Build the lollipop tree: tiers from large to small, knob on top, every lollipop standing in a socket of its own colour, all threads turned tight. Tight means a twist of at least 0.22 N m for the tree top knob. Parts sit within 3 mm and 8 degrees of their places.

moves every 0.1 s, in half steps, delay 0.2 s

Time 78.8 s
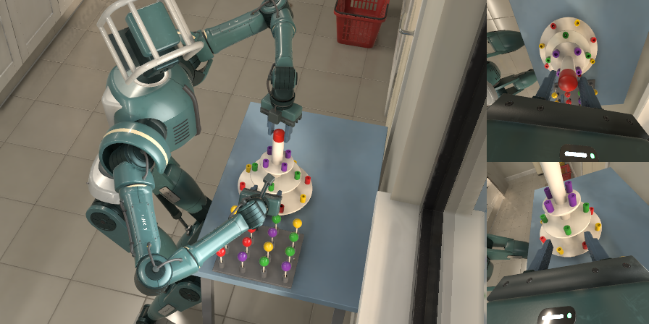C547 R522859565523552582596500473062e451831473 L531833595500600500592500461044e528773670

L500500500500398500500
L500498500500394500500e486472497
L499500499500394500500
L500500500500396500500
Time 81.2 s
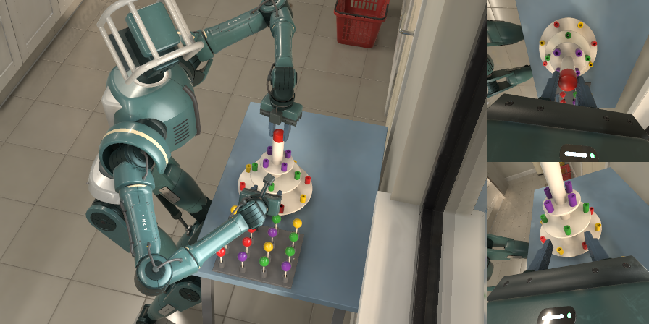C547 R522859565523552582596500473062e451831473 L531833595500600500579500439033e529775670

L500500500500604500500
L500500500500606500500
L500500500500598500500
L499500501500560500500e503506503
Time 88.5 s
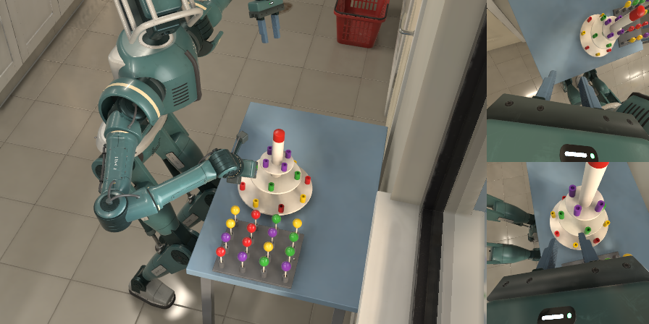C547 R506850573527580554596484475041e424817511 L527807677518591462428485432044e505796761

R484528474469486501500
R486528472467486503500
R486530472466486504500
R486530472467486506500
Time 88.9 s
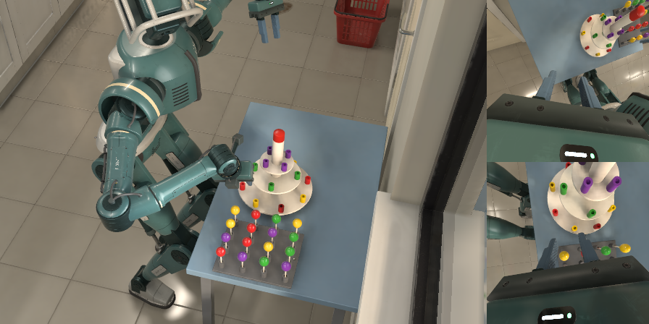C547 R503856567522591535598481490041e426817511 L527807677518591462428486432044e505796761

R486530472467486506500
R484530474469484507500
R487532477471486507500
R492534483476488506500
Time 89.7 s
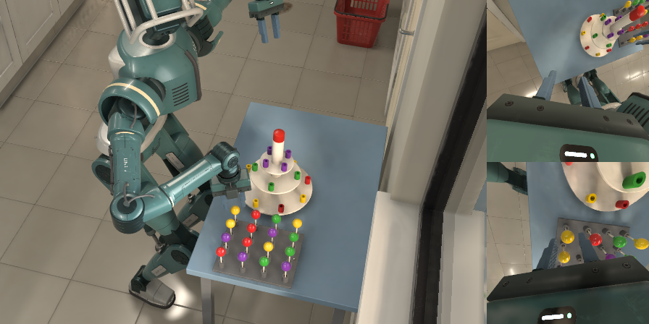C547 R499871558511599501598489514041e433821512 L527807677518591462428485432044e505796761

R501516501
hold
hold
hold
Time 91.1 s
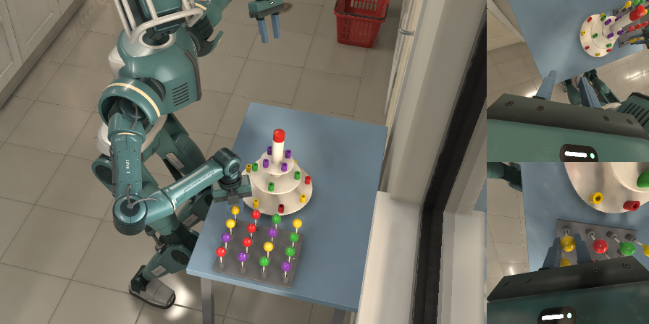C547 R499874558510599501598490515026e433822512 L527807677518591462428485432044e505796761

R511456512499474501500
R520468522499468501500e539490505
R529478528500464500500
R528486531501464501500
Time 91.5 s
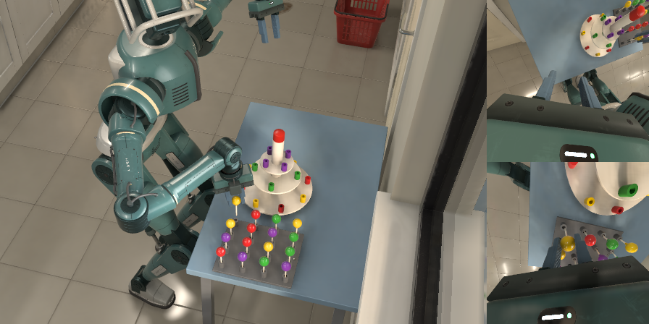C547 R501864560510599502595490529026e439819512 L527807677518591462428486432044e505796761

R530488532501462501500
R528490531500462500500
R528490531499464499500
R530492532501464499500
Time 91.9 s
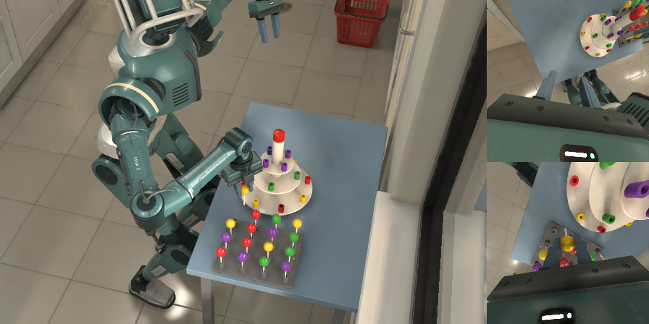C547 R508860566508600505583491555026e449819515 L527807677518591462428486432044e506796761

R527500529501468499500
R520512522501472499500
R512520513500478500500
R504522504500486500500
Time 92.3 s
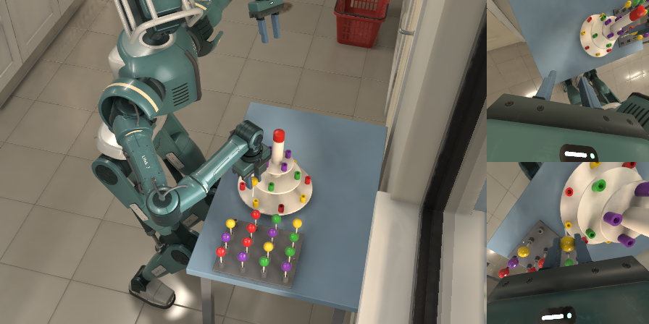C547 R513860573507600507566490574026e457820518 L527807677518591462428486432044e506796761

R501516501
R500508500
R500502500500500500500
hold
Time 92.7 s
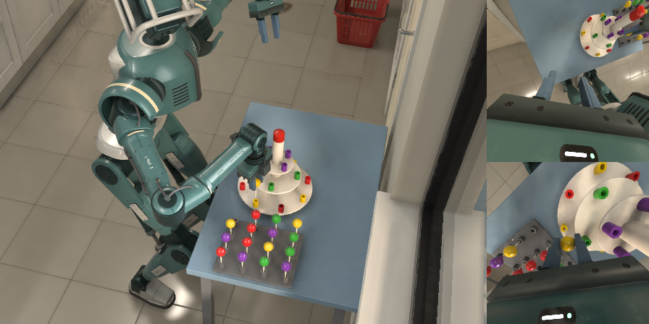C547 R515864574506599508559490580026e457822519 L527807677518591462428486432044e506796761

hold
R499504499496500496500
R497508497492500494500
R499512499493500495500
R500516500
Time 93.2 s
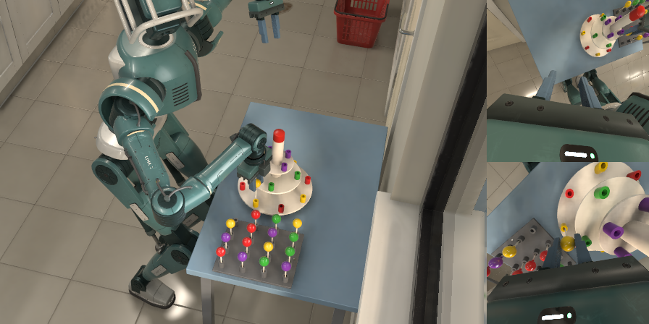C547 R514864574508599506559490580026e457822519 L527807677518591462428485432044e506796761

R500522500
R500524500
R499522499
R500518500
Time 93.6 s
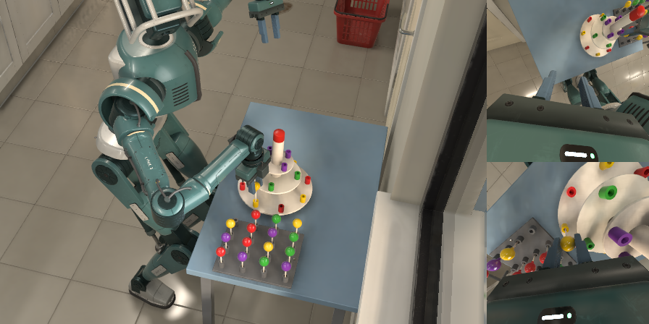C547 R514868574509599504559491580026e456824519 L527807677518591462428485432044e506796761

R500510500
hold
hold
R500502500500500500511
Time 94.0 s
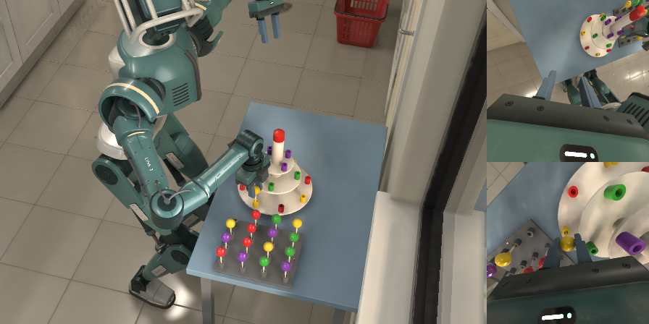C547 R514871574509599504559491580026e456825519 L527807677518591462428485432044e506796761

hold
hold
hold
R499488499
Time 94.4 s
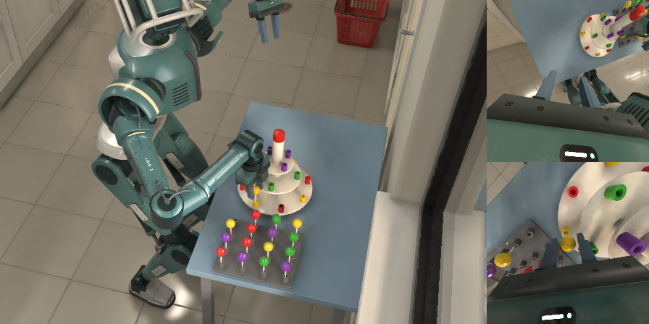C547 R514872574509599504559491580037e456825519 L527807677518591462428485432044e506796761

R497470497
R497458494499502501500
R497454494
R499462482494506500500
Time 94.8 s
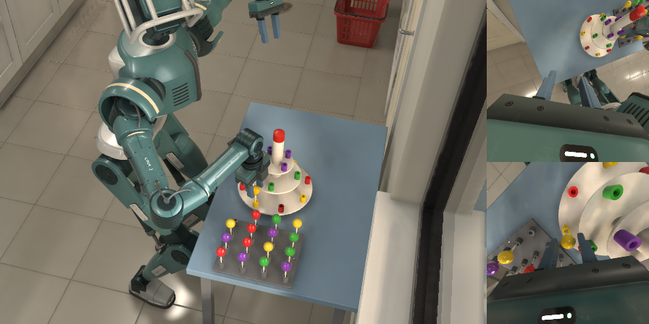C547 R514867573509599504559491580037e456822519 L527807677518591462428485432044e506796761

R499482457492510500500
R503500438490514501504
R503514427487516501500
R503522435487516501500
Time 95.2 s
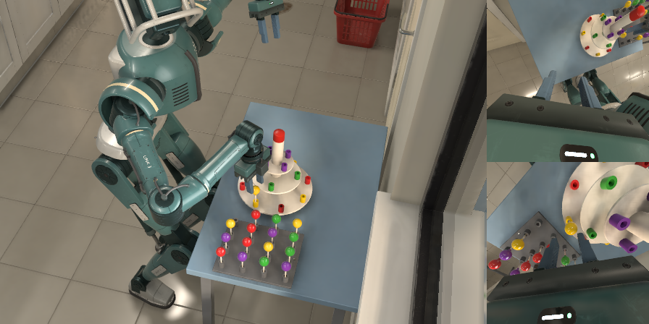C547 R514861567509600499564495577037e454819517 L527807677518591462428485432044e506796761

R502526452490512501500
R501534472494508500500
R501546486
R500546497497502500500
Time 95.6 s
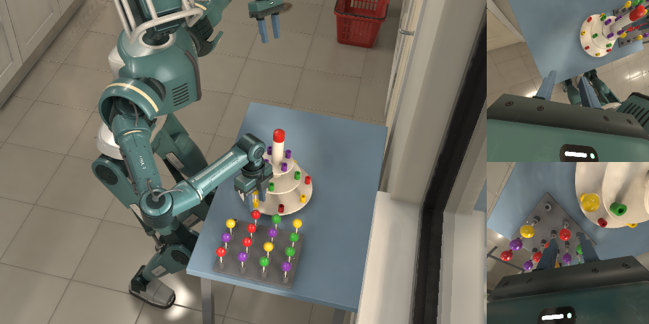C547 R514866554508599490571502570041e449820515 L527807677518591462428485432044e505796761

R500536500
R501522501
R500510500
hold
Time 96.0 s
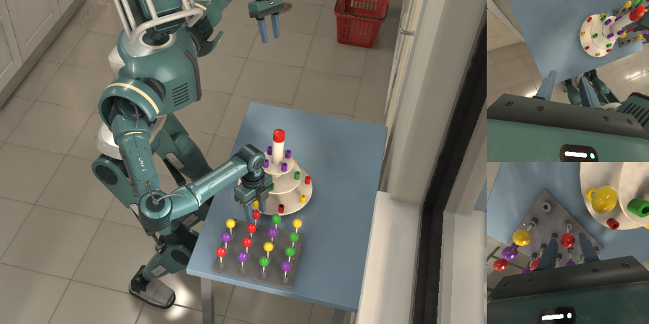C547 R514875553508599488572503569041e449823516 L527807677518591462428485432044e506796761

hold
hold
R500498500500500500460
hold
R500500500
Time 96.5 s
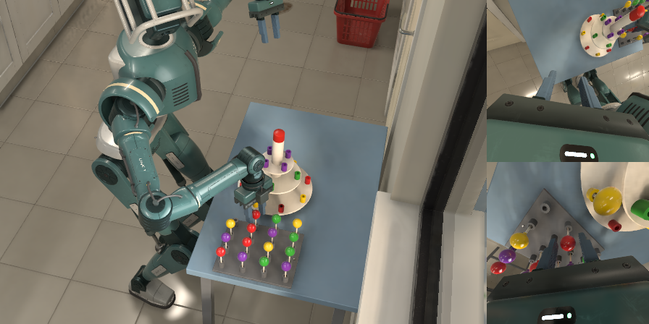C547 R514876553508599488572503569041e449823516 L527807677518591462428485432044e506796761

hold
hold
hold
R500490500
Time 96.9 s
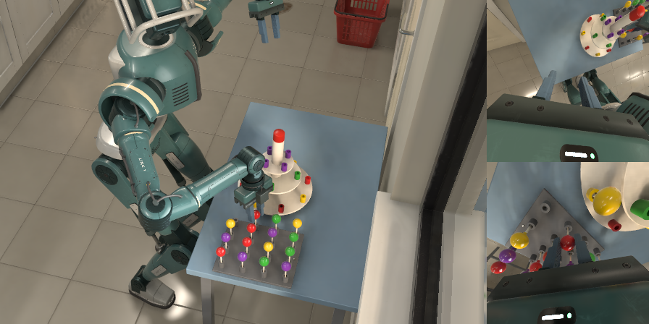C547 R514875553508599488572502569026e449823516 L527807677518591462428485432044e506796761

R500472500
R499458501500498500500
R497452503500494500500
R487456512500486500500
R469464528501480501500
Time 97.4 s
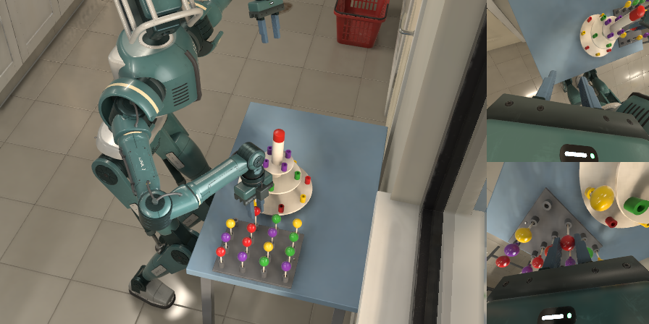C547 R514869553508599488571503570026e449820515 L527807677518591462428485432044e506796761

R454472542501474501500
R448482550501468501500
R452488557501466501500
R465490565500466500500
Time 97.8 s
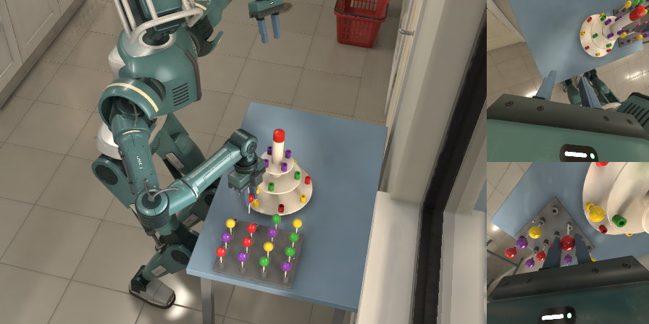C547 R507861560510599491558502581026e447818514 L527807677518591462428485432044e506796761

R483492573500466500500
R500496576501466501500
R511498571500470500500e563502527
R517500563500474500500
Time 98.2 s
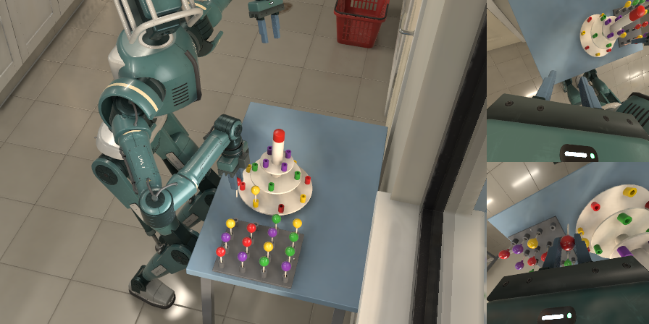C547 R500859575511599494535502594026e456819518 L527807677518591462428486432044e506796761

R518506552500478500500
R514512539501482499500
R506516524501488499500
R502520509500494500500
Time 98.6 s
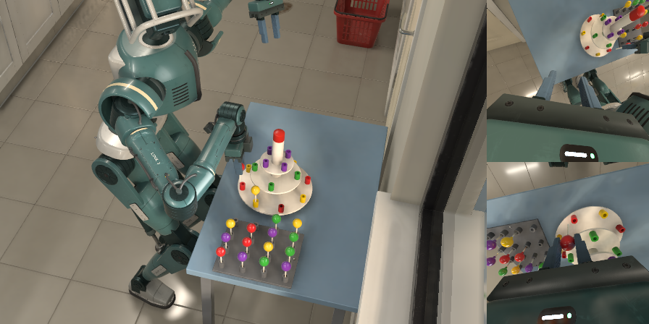C547 R504860588512599496516502599026e467820524 L527807677518591462428486432044e506796761

R501518501500496500500
R500510500
hold
hold
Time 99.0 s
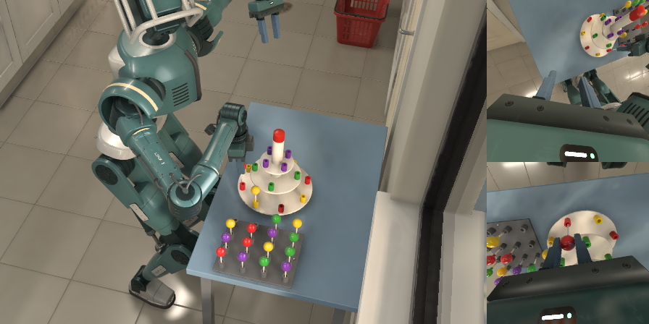C547 R504864590513599497511502599026e467822524 L527807677518591462428486432044e505796761

hold
R503502500493500495500
R506506500488500492500
R504512502490500495500
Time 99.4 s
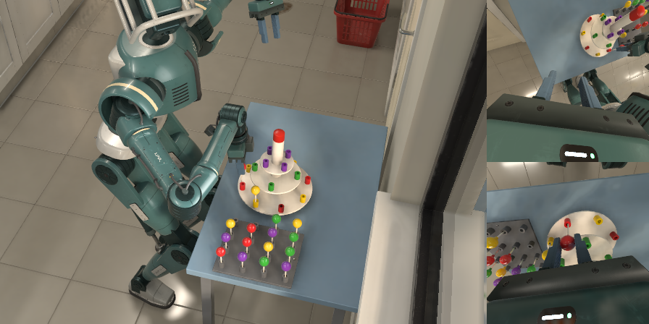C547 R505864590514599495511504599026e468822525 L527807677518591462428486432044e505796761

R500516500
R499520499
R500524500
R500522500
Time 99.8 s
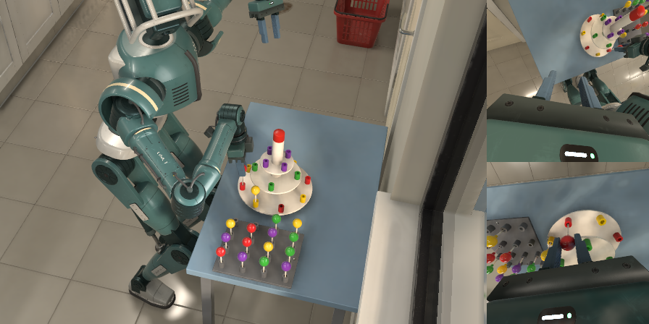C547 R505867590516598491511507599026e469823526 L527807677518591462428485432044e505796761

R500518500
R500510500
hold
hold
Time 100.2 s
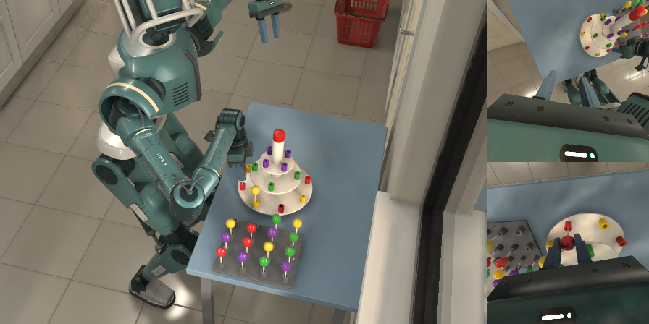C547 R505871590516598491511508599026e468825526 L527807677518591462428486432044e505796761

R500502500500500500511
hold
hold
hold
R500488500
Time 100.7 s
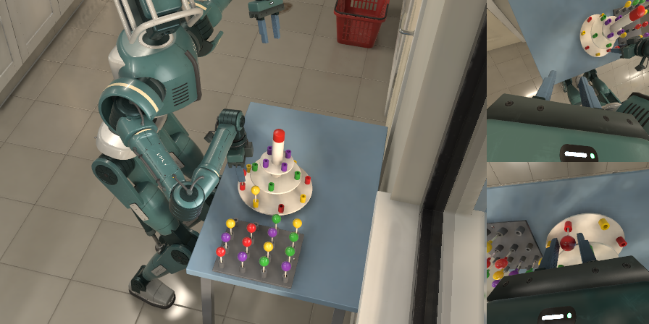C547 R505871590516598491511508599037e468825526 L527807677518591462428485432044e505796761

R500468503
R501452501500504500500
R501450499501508499500e510456496
R501458480504516499500e489456483
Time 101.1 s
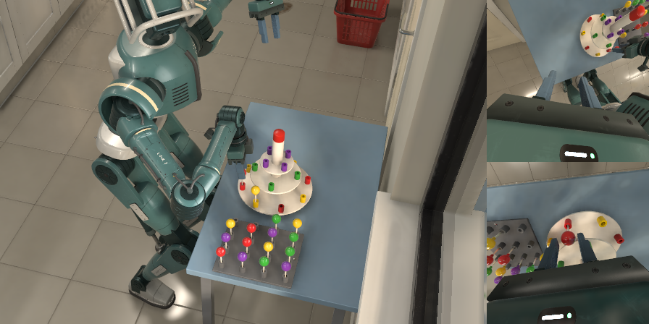C547 R505865591516598490513507599037e470822526 L527807677518591462428485432044e505796761

R499474455507526499500e460474469
R503490438508530500504e442488461
R512498430508534500500
R521502434508536500500
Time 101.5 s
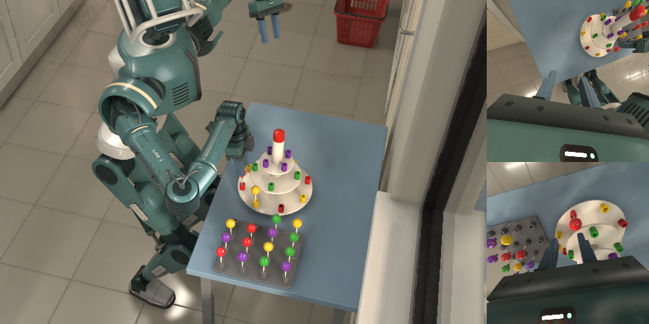C547 R505859582515599492530503595038e462815520 L527807677518591462428485432044e505796761

R532504441510536499500
R541506447508536500500
R544506454508536500500
R549506455507538499500
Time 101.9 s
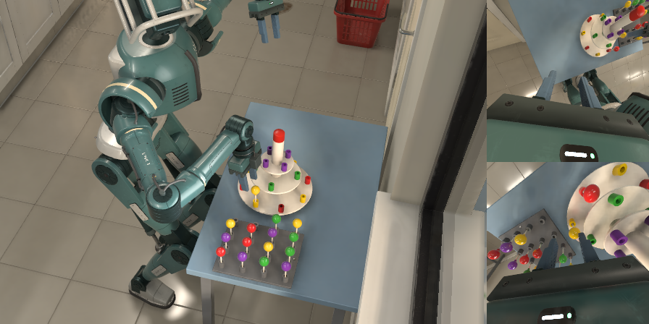C547 R512860569513599495555497584041e454815516 L527807677518591462428485432044e505796761

R549508458507536499500
R551508461508536500500
R553508463508536500500
R555508463507536502500
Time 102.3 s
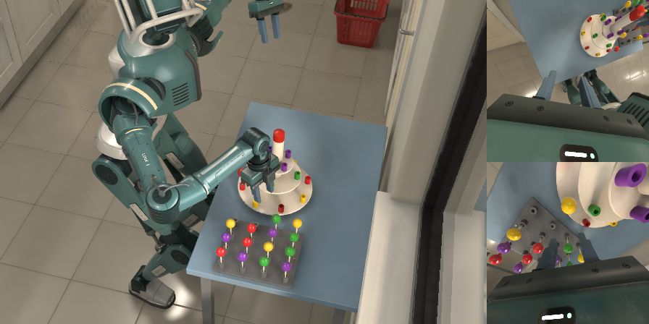C547 R523862559512599498576492564041e456816517 L527807677518591462428486432044e505796761

R558510463507536502500
R557510461506534500500
R553510463506532500500
R545510469506526500500
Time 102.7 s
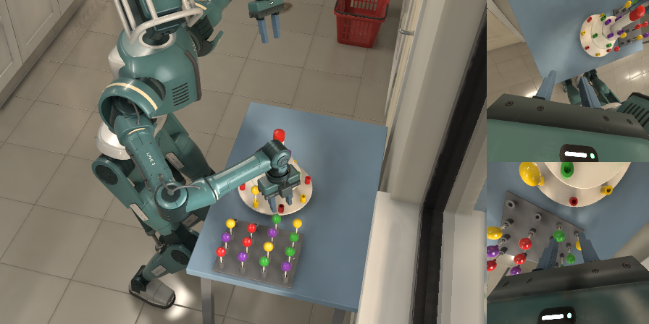C547 R535864551510599500591491541041e461817520 L527807677518591462428486432044e505796761

R535514479503518500500
R523524487503514500500
R513540496501510499500
R507546499
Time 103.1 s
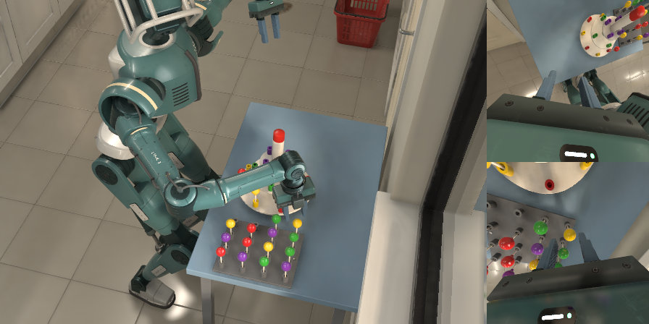C547 R543867546510600501596490525041e466819523 L527807677518591462428486432044e505796761

R506538500500502500500
R501524501
hold
R500502500
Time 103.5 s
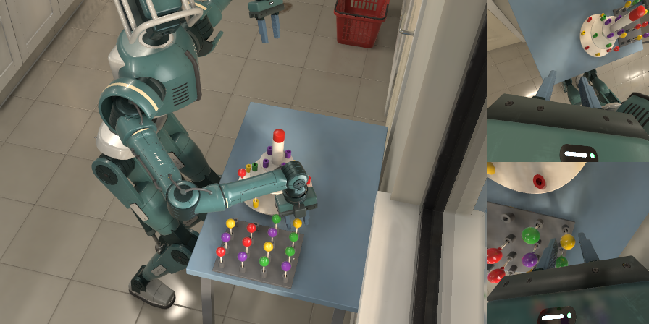C547 R544876546510600501597490523041e466822524 L527807677518591462428485432044e505796761

hold
hold
R500500500500500500460
hold
hold
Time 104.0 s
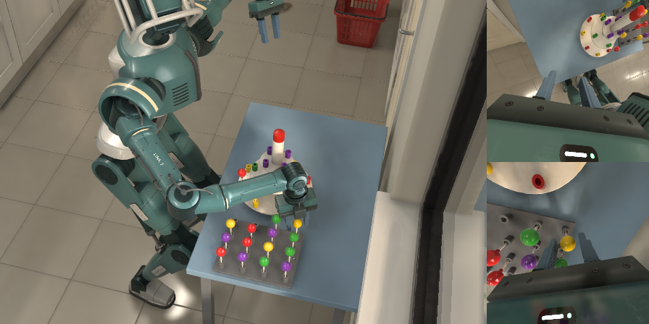C547 R544876546510600501597490523036e466822524 L527807677518591462428485432044e505796761

hold
hold
hold
R500488500
R500468500
